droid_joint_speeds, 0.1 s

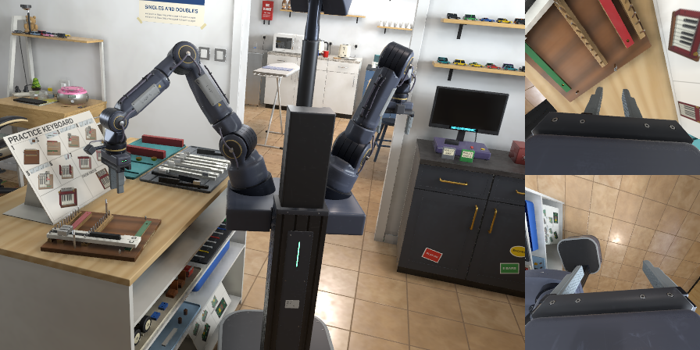R joints 32 -9 2 104 -18 75 -27, 286 -426 1108, 0 0 -100, 0 -100 0, 110. L joints 68 17 -54 99 28 54 0, -74 591 955, -1 0 -100, 75 66 -1, 35. Torso joints 537. Base. Camera -1444 238 1544, 93 -8 -35, -6 -100 8

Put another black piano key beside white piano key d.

[0.00, 0.00, 0.00, 0.00, 0.00, 0.00, 0.00, 0.00, -1.00, -0.71, -0.01, 0.68, -1.01, -0.48, 0.31, 0.68, 0.000, 0.000, 0.000, 0.00]
